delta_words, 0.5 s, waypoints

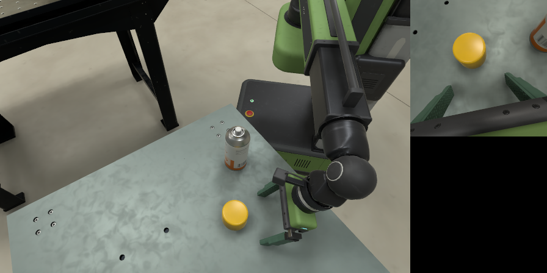R 114 617 187, -42 91 3, 7 0 100, 110. Camera 639, -5 82 58, 100 6 0

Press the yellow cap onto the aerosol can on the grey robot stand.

R left 50 away 2 close 14
